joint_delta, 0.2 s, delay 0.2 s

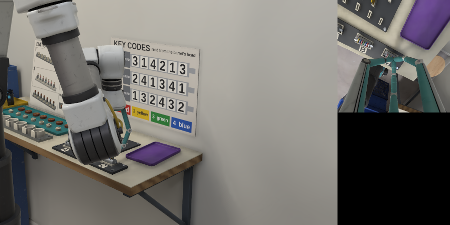R joints 7 16 -43 120 17 -113 145, 369 -78 44, 0 0 -100, -8 -100 0, 0, tips 0 -8 199, 5 3 199, -4 3 199. Torso joints 525. Camera -488 -880 524, 79 55 -28, 58 -82 3

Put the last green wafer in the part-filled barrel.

R500500500498499501499503t500499500i501501500m499500500
